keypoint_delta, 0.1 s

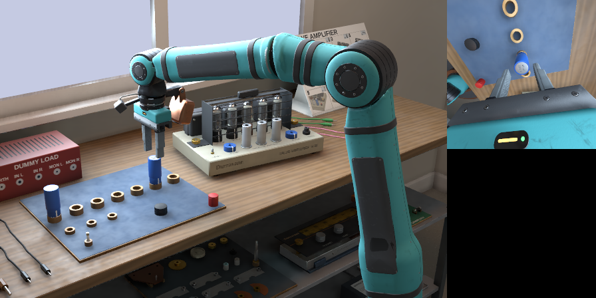R -178 641 1478, 0 100 0, -62 0 78, 48. Camera 762, 0 40 92, 100 -1 0

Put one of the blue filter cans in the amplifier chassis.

R500506500
